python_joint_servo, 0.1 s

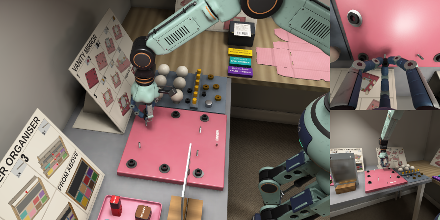R joints -5 49 73 -1 50 -54, 599 55 76, 1 -1 -100, 50 86 0, 12, tips 0 -13 146, 13 7 146, -12 7 146. Torso joints 277. Base. Camera 407 822 841, 12 -72 -68, -99 -17 1
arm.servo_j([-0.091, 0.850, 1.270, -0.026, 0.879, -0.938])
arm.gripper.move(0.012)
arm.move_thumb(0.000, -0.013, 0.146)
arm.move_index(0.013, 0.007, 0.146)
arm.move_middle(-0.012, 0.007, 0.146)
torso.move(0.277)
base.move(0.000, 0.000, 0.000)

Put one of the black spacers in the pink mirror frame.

arm.servo_j([-0.088, 0.858, 1.265, -0.025, 0.876, -0.942])
arm.gripper.move(0.000)
arm.move_thumb(0.000, -0.005, 0.142)
arm.move_index(0.002, 0.000, 0.141)
arm.move_middle(-0.002, 0.002, 0.141)
